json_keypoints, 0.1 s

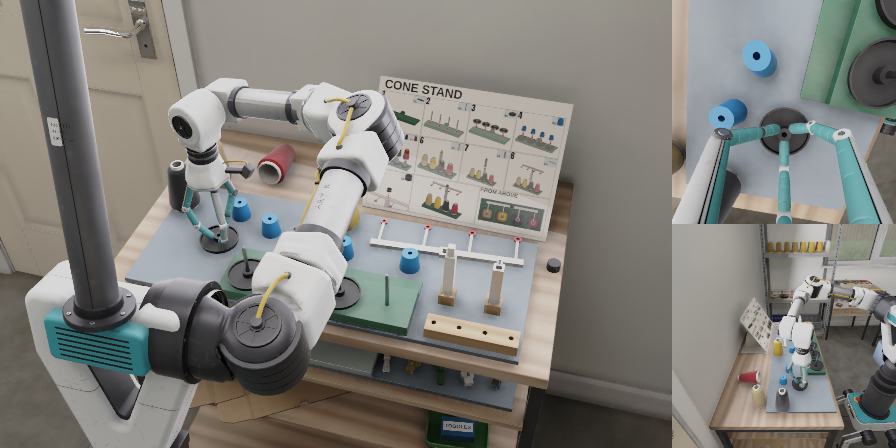R 549 89 29, 0 0 -100, -94 34 -1, 16, tips 0 -13 199, 12 8 199, -13 8 200. Base. Camera -488 -485 1103, 70 22 -68, 26 -96 -4
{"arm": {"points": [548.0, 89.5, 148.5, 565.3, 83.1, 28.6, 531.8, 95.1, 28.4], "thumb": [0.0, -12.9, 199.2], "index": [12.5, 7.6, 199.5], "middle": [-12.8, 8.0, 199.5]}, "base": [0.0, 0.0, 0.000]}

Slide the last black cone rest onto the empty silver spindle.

{"arm": {"points": [547.6, 88.4, 166.5, 557.9, 84.4, 46.6, 538.5, 91.4, 46.4], "thumb": [0.0, -5.2, 196.6], "index": [1.5, 1.0, 195.6], "middle": [-3.0, 1.7, 196.2]}}
